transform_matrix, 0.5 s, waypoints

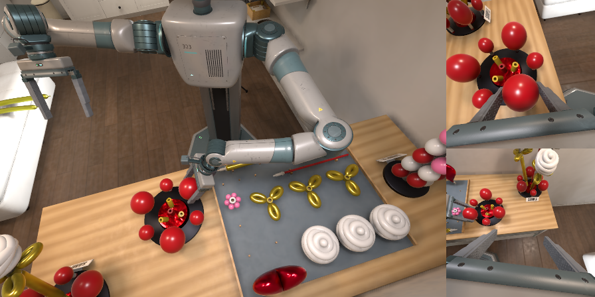R 474 -378 396, 49 9 -87, 17 -98 0, 128. L 569 -11 91, 22 -48 -85, -91 -42 -1, 88. Base. Camera 832 218 882, -51 -13 -85, -16 99 -6
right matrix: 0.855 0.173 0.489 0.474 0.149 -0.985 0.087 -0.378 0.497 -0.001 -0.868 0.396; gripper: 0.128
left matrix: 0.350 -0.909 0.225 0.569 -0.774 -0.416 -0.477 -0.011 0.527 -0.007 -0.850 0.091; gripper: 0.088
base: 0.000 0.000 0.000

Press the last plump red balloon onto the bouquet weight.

right matrix: 0.855 0.173 0.490 0.473 0.150 -0.985 0.086 -0.378 0.497 -0.001 -0.868 0.396
left matrix: 0.350 -0.909 0.225 0.568 -0.775 -0.416 -0.476 -0.011 0.527 -0.008 -0.850 0.067; gripper: 0.082
